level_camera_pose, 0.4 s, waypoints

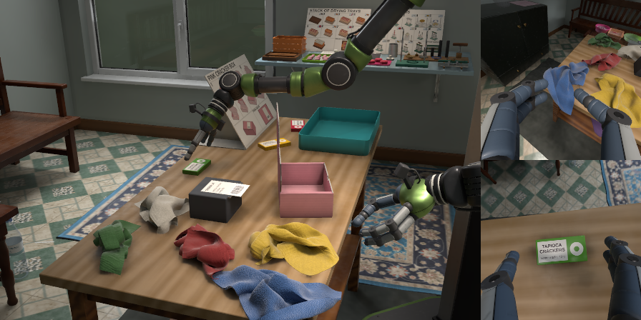R -154 613 1657, -42 89 16, 35 0 94, 126, tips 0 -75 145, 12 73 146, -12 74 146. L 231 517 928, -86 50 -11, -13 0 99, 40, tips 0 29 146, 12 -28 146, -12 -28 147. Base. Camera 1466, -1 37 93, 100 2 0
R462653664458589516535500594126t500500500i500500500m500500500 L558629482414550489487500599040t500500500i500500500m500500500 B500500500

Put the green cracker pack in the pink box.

R463666665458589516535500593126t500501500 Lt500499500m500501500
